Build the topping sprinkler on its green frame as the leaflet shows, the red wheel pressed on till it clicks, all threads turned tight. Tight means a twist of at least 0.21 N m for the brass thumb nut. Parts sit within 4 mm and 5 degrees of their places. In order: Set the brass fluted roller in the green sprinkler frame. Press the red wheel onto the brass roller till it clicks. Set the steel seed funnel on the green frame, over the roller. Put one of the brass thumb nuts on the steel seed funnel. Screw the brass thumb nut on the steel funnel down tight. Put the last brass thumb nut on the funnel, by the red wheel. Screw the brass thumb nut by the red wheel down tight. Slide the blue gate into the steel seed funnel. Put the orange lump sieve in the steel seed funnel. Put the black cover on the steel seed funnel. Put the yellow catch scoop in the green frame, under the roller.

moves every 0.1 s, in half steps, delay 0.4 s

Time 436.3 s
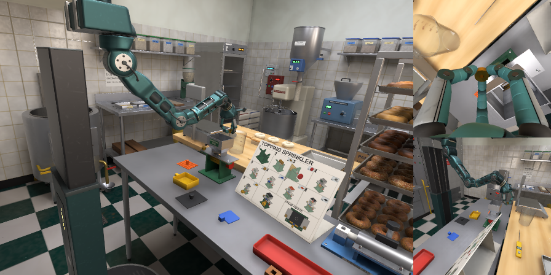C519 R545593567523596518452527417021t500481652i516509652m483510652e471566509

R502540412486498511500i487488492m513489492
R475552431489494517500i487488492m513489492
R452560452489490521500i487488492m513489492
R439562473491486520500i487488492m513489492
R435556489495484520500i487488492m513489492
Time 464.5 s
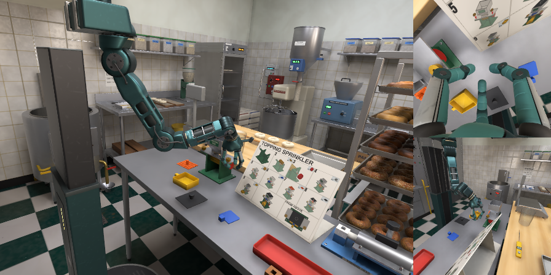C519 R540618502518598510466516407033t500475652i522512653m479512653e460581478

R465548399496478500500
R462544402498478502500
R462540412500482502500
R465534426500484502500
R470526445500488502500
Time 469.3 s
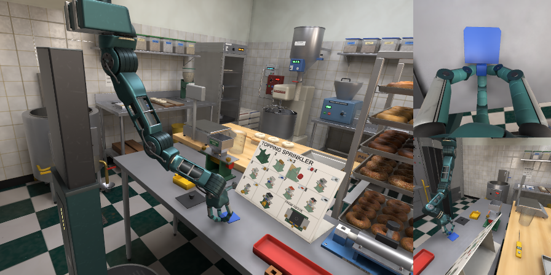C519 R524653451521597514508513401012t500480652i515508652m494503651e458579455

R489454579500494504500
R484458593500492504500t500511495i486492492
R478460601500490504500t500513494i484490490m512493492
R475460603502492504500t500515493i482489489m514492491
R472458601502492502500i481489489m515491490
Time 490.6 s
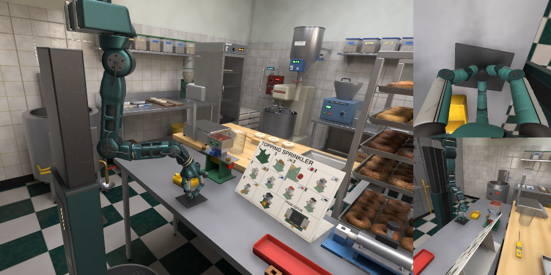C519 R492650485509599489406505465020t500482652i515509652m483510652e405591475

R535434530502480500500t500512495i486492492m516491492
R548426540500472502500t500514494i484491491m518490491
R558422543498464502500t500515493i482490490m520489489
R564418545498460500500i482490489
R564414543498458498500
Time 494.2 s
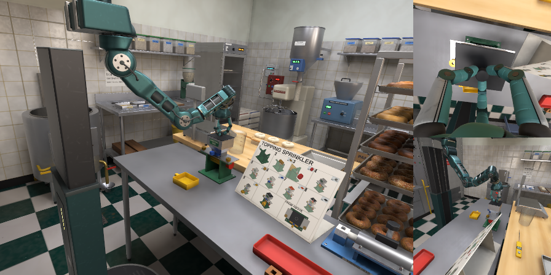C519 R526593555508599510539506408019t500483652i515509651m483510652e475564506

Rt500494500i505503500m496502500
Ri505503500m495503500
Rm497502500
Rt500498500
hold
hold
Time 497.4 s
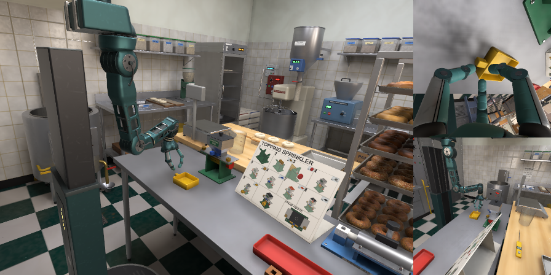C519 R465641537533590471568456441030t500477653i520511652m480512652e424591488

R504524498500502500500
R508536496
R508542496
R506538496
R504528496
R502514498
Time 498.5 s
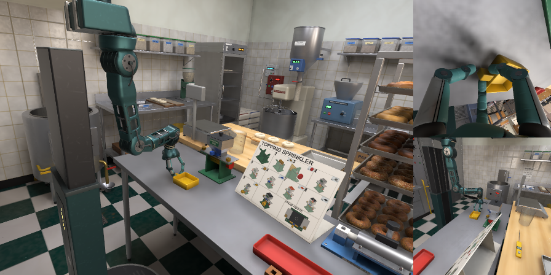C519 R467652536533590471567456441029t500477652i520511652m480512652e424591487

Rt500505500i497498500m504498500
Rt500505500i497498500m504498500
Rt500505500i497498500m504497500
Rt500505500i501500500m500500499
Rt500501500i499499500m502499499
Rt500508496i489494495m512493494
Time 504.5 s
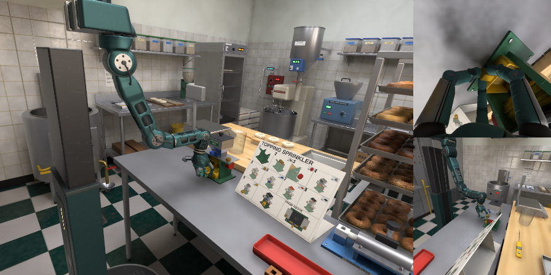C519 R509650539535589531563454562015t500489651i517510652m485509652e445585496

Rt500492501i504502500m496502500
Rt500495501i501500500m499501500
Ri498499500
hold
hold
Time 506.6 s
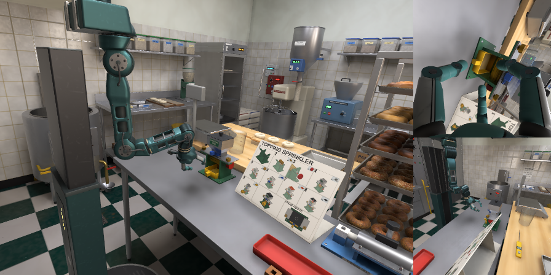C519 R493627527538564566560428535063t500460652i535520652m465520652e420592478

hold
hold
hold
hold
hold
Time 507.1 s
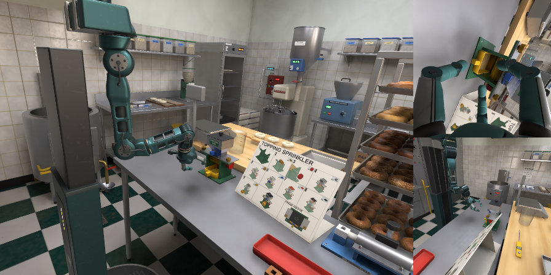C519 R493627527539564566559428535063t500460652i535520652m465520652e420592478

hold
hold
hold
hold
hold
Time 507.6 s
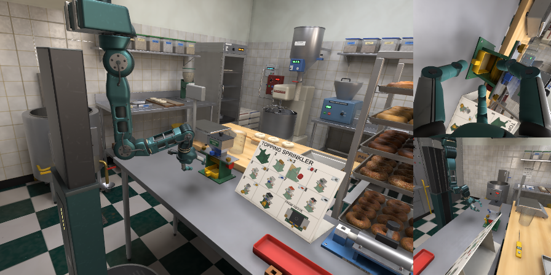C519 R493627527539564566560428535063t500460652i535520652m465520652e420592478

done
